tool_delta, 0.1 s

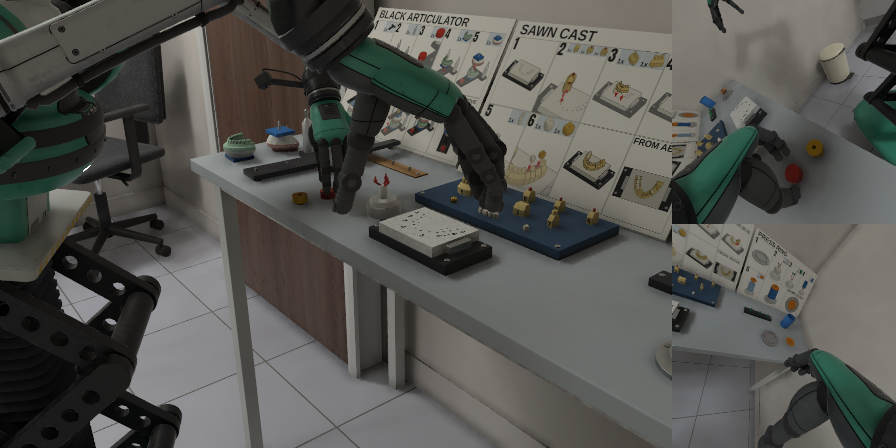R 55 201 525, 1 100 0, 100 -1 7, 96, tips 15 -12 123, 21 106 124, 4 106 125, -13 107 122, -28 104 102. L -33 397 1124, 0 100 -1, -25 1 97, 44, tips 15 -17 125, 24 -76 126, 6 -76 125, -10 -40 66, -22 -39 60. Base. Camera 428, -2 39 92, 100 5 0

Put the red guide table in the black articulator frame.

Rt500500500 L500500505500500500501t500500500i500500500m500500500r500500500l500500500 B500500500
